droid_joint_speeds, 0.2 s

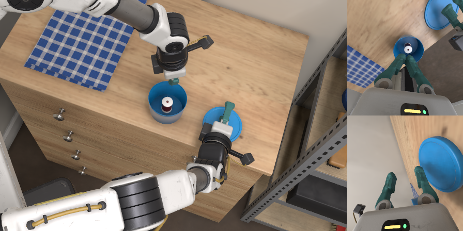R joints 9 93 17 57 -71 -44 111, 653 -39 65, 68 67 -31, -21 -22 -95, 40. L joints -10 56 3 81 -4 38 1, 552 73 143, 9 -2 -100, -24 -97 0, 0. Torso joints 819. Camera 275 -356 1078, 23 33 -91, 90 -43 7

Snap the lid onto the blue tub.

[-0.06, 0.24, -0.04, -0.31, -0.06, -0.02, 0.11, 0.44, 0.00, 0.00, 0.00, 0.00, 0.00, 0.00, 0.00, 0.99, 0.000]
